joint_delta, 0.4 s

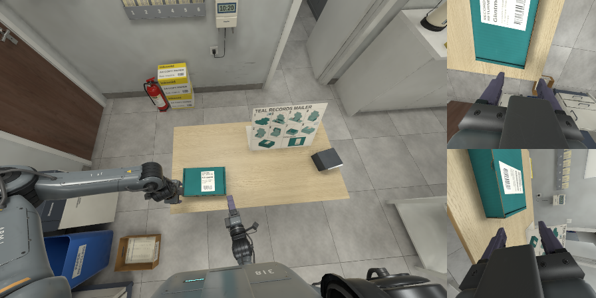R joints -25 19 -68 98 62 -2 -82, 233 -40 947, 90 11 -42, 42 5 91, 70. L joints 77 44 -121 121 -58 -29 68, 298 209 984, 3 -1 -100, -100 5 -3, 71. Torso joints 639. Base. Camera 215 -5 1746, 36 -3 -93, -9 -100 0

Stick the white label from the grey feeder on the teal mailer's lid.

L500497500499497501504500 B500500500
